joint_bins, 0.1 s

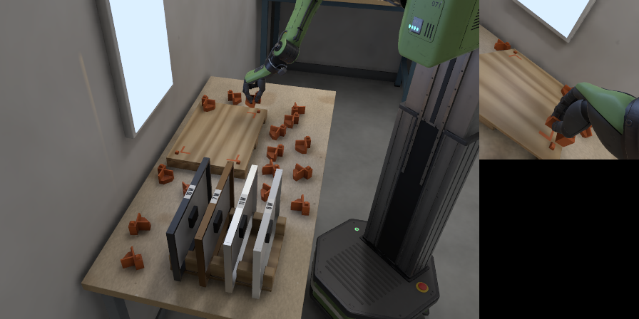R joints -52 73 106 -42 108, 288 -509 124, 3 -1 -100, 72 -69 2, 2, tips 15 37 124, 24 54 125, 7 54 126, -10 43 56. Torso joints 849. Base. Camera 1076 622 972, -41 -65 -64, -84 54 0

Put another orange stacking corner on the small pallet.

133 120 127 124 121 0 128 128 128 128 128 128 128 128 128 128 128 128 128 128 128 128
